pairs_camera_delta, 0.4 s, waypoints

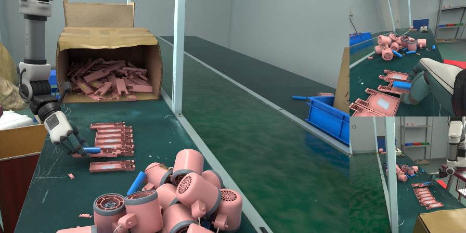R -257 98 963, 58 72 39, 22 32 -92, 25, tips 15 18 124, 15 72 125, 7 43 65, -10 42 58. Camera 457, 3 -94 -33

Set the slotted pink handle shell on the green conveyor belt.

position x=+87 y=-32 z=+17 rotation rx=+0.3 ry=-2.5 rz=-1.2 grip=-15 thumb thumb_x=+1 thumb_y=+11 thumb_z=-2 index index_x=+2 index_y=-11 index_z=-2 middle middle_x=+0 middle_y=+1 middle_z=-2 ring ring_x=+0 ring_y=+1 ring_z=-2
